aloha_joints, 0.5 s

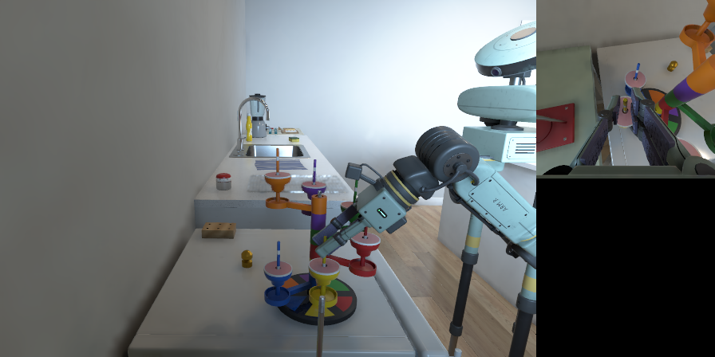R joints -81 84 50 72 88 86 25, 754 423 1029, 67 -20 -71, -25 -97 3, 17. Torso joints 601. Base. Camera 867 972 1292, -1 -97 -25, -100 1 0
[-1.409, 1.474, 0.877, 1.259, 1.528, 1.502, 0.428, 0.14, 0.601, 0.000, 0.000, 0.000]

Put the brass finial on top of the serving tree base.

[-1.423, 1.494, 0.863, 1.256, 1.513, 1.523, 0.425, 0.14, 0.601, 0.000, 0.000, 0.000]
